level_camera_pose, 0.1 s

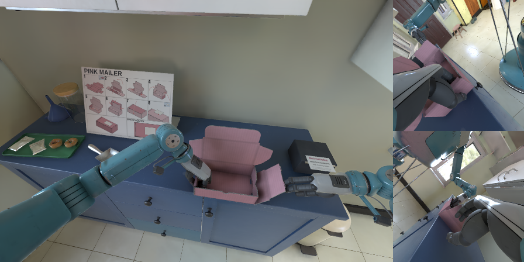R 305 493 240, -50 84 22, -85 -52 4, 42, tips 15 19 124, 21 75 126, 4 76 125. L 0 543 292, -10 99 3, -96 -10 25, 3, tips 17 -39 123, 21 -57 125, 5 -56 123. Base. Head 10 44. Camera 1362, 0 69 72, 100 0 0
R576623310450584522415448504042t500500500i500500500m500500500 L500636323490599503404490525003t500500500i500500500m500500500 B500500500 E500500

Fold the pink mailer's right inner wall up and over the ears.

R576623315447582522416446503042t500499500 L500637323490599502404490525000t502465480i499522489m500509495
